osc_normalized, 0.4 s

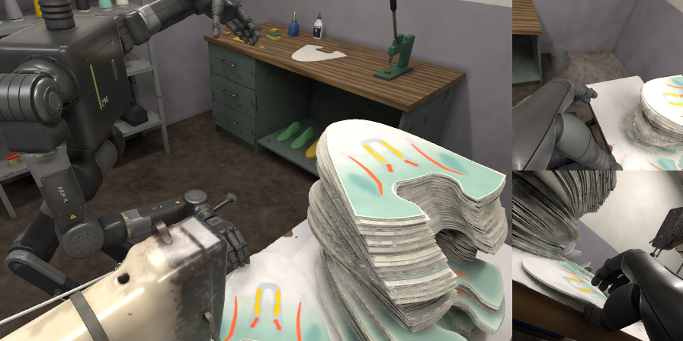R 416 -231 27, 48 -63 -61, 36 -49 79, 28, tips 15 27 123, 21 70 125, 4 70 125, -12 71 122, -27 72 109. L 390 80 500, 36 -69 -62, -80 -57 17, 96, tips 15 12 123, 21 -106 124, 4 -106 125, -13 -107 122, -28 -104 102. Camera 470 -834 735, -3 82 -58, 100 4 1

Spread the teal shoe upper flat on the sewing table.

[-0.162, 0.220, 0.108, 0.000, 0.000, 0.000, 0.26, 0.003, 0.043, -0.003, 0.000, 0.000, 0.000, 0.000, 0.000, 0.000, 0.000, 0.000, 0.000, 0.000, 0.000, 0.000, 0.002, 0.001, -0.001, 0.000, 0.000, 0.000, -1.00, 0.000, 0.000, 0.000, 0.000, 0.000, 0.000, 0.000, 0.000, 0.000, 0.000, 0.000, 0.000, 0.000, 0.000, 0.000]
